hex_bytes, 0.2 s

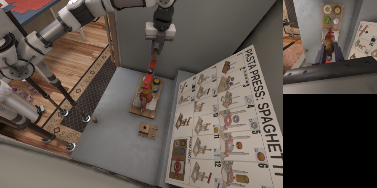R 87 387 481, -3 100 1, 100 3 3, 22. Camera 753, 5 84 54, 100 -6 0

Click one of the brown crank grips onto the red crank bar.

7FD803847800800800EC0
